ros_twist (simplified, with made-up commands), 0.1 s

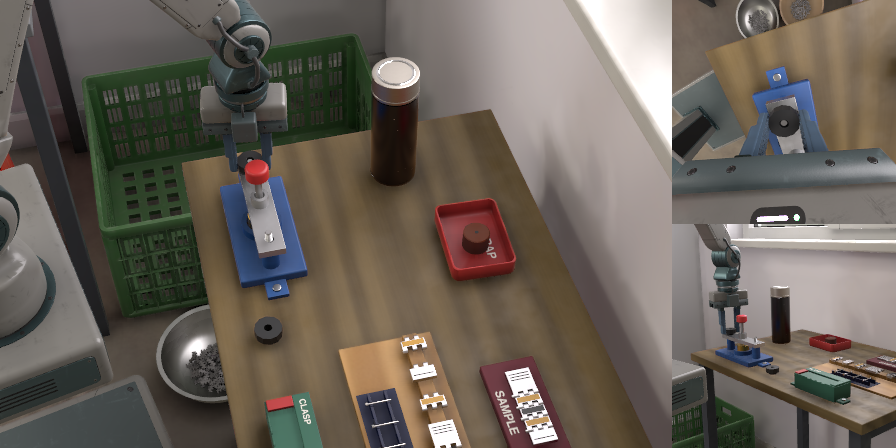R 444 66 80, 0 0 -100, 92 -38 0, 35. Base. Camera 103 -978 1180, 27 60 -75, 90 -43 -2

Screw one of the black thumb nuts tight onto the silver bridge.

twist: {linear: {x: -0.006, y: 0.007, z: -0.001}, angular: {x: 0.00, y: 0.00, z: -1.20}}
gripper: {position: 0.025}
cmd_vel: {linear: {x: 0.000, y: 0.000}, angular: {z: 0.00}}
